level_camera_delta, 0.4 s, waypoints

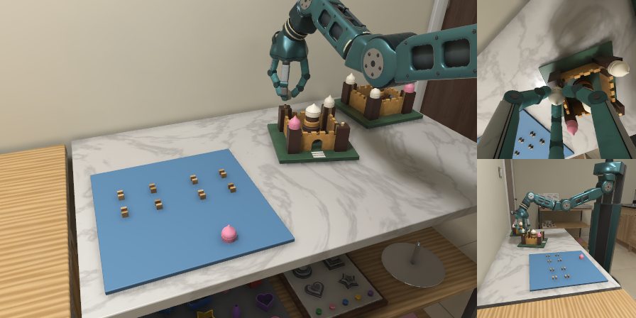R 126 392 981, 0 100 0, 71 0 -71, 23, tips 0 -19 152, 17 10 152, -17 10 152. Base. Camera 514, 0 52 85, 100 0 0

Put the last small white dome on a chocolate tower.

R499511499500499501486t500506498i492496497m507496497 B500500500
